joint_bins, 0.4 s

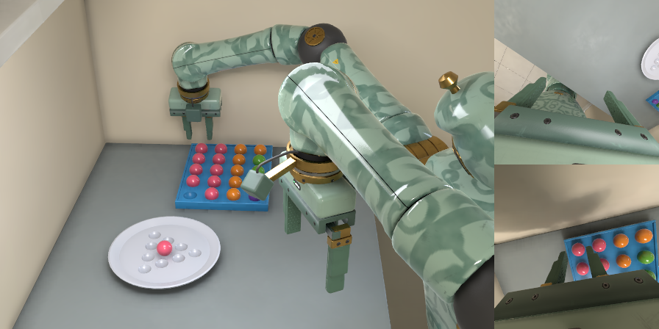R joints 16 113 -33 64 136 -83 105, 343 -776 64, -11 -23 -97, -91 42 0, 36. L joints 149 1 -86 83 -92 121 -135, 407 -66 282, 0 0 -100, 0 -100 0, 110. Torso joints 153. Base. Camera 704 502 813, -30 -79 -53, -93 36 -1

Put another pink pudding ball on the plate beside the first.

126 122 125 131 119 138 129 84 128 128 128 128 128 128 128 255 128 128 128 128
